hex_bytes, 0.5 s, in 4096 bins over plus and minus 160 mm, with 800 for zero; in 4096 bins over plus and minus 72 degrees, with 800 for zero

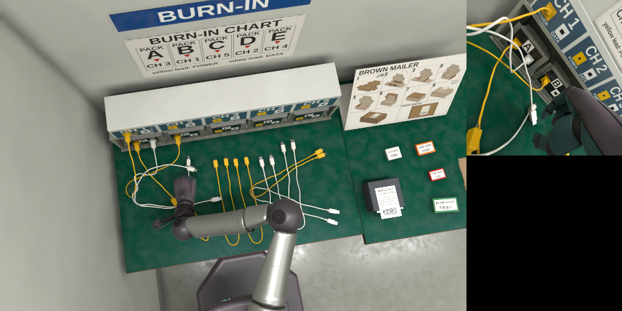R -165 1496 175, 16 95 28, -27 -24 93, 14, tips 15 27 124, 15 67 125, 7 43 74, -10 40 66, -21 39 60. Base. Camera 1581, 0 98 19, 100 0 0

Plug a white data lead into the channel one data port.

850A6597686A70AB0EDB9800800800800800800800800800800800800800800800800800800
